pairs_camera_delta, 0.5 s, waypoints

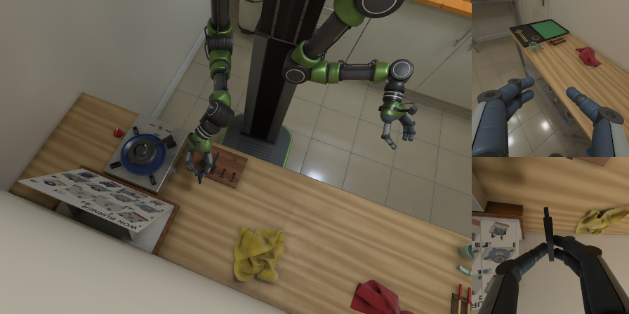R -134 57 1052, -5 92 38, 100 5 0, 2, tips 0 -10 144, 12 9 147, -12 9 146. L 583 -57 1009, 39 88 27, -86 46 -23, 50, tips 0 34 145, 12 -33 147, -12 -33 147. Base. Camera 1190, 4 -39 -92

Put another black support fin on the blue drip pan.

R: position x=-183 y=-2 z=+0 rotation rx=+0.2 ry=-9.6 rz=-23.2 grip=-2 thumb thumb_x=+0 thumb_y=+14 thumb_z=-6 index index_x=+0 index_y=-15 index_z=-7 middle middle_x=+0 middle_y=-12 middle_z=-5 | L: position x=+0 y=+0 z=+0 rotation rx=+0.0 ry=+0.1 rz=+0.0 grip=+1 thumb thumb_x=+0 thumb_y=+0 thumb_z=+0 index index_x=+0 index_y=+0 index_z=-1 middle middle_x=+0 middle_y=+0 middle_z=-1 | base forward=+0 left=+0 turn_left=+0.0
